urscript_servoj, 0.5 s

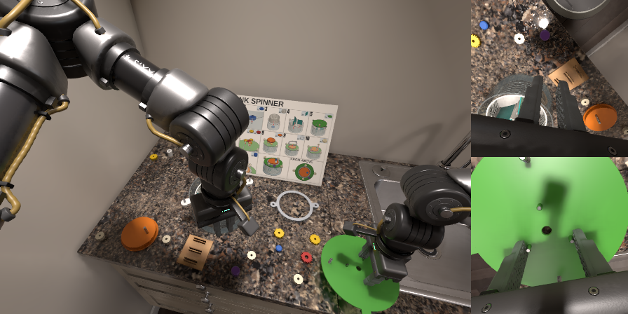R joints 94 43 -121 126 -65 -14 -96, 391 -293 76, 0 0 -100, 100 -8 0, 57. L joints 113 7 -110 127 -63 8 -123, 379 69 212, 0 0 -100, -49 87 0, 18. Torso joints 883. Base. Camera 132 9 673, 72 10 -69, 13 -99 0
servoj([1.6436, 0.7557, -2.1154, 2.2062, -1.1313, -0.2388, -1.6806]) # right
rq_move(123) # right
servoj([1.9746, 0.1270, -1.9241, 2.2176, -1.1007, 0.1459, -2.1461]) # left
rq_move(214) # left
set_torso([0.883])
set_base([0.000, 0.000, 0.0000])

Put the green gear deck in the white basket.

servoj([1.6443, 0.7484, -2.1144, 2.2059, -1.1329, -0.2376, -1.6735]) # right
rq_move(146) # right
servoj([1.9729, 0.1379, -1.9265, 2.2204, -1.0983, 0.1430, -2.1543]) # left
set_base([0.000, 0.000, 0.0184])
